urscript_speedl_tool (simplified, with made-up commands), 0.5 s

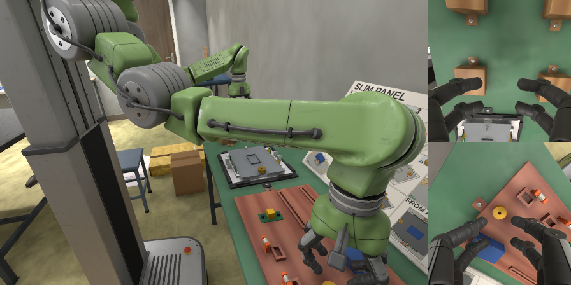R 177 355 242, 6 100 8, -81 0 58, 34, tips 18 -25 146, 18 25 146, -18 25 146, -18 -25 146. L 92 312 941, 0 100 0, 98 0 20, 45, tips 19 30 130, 18 -30 130, -18 -30 130, -18 30 130. Base. Camera 411, -3 42 91, 100 8 0

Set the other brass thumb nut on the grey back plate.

right: speedl(in_tool([0.003, 0.002, 0.046, 0.00, 0.00, -0.02]), a=5)
right: rq_move(186)
right: set_thumb([0.000, 0.000, 0.000])
right: set_index([0.000, 0.000, 0.000])
right: set_middle([0.000, 0.000, 0.000])
right: set_ring([0.000, 0.000, 0.000])
left: speedl(in_tool([0.000, 0.000, 0.000, 0.00, 0.00, 0.00]), a=5)
left: rq_move(165)
left: set_thumb([0.000, 0.000, 0.000])
left: set_index([0.000, 0.000, 0.000])
left: set_middle([0.000, 0.000, 0.000])
left: set_ring([0.000, 0.000, 0.000])
set_base([0.000, 0.000, 0.000])
